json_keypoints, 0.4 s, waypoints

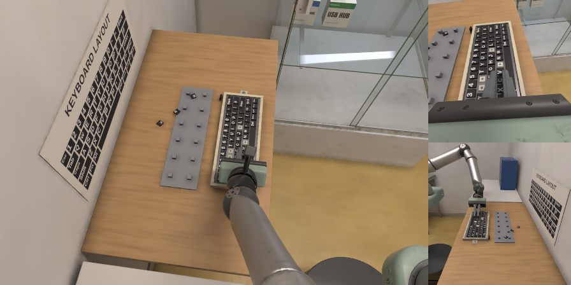R 493 -302 882, 1 -84 -54, -100 0 0, 10. Base. Camera 514 108 1652, 7 -49 -87, -99 -13 -1
{"arm": {"points": [492.2, -201.3, 947.0, 507.9, -302.4, 882.5, 477.9, -302.5, 882.4]}, "base": [0.0, 0.0, 0.000]}

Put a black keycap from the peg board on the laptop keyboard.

{"arm": {"points": [512.8, -231.4, 973.4, 552.5, -323.5, 904.5, 513.3, -331.7, 904.5]}, "base": [-0.2, 0.0, 0.000]}
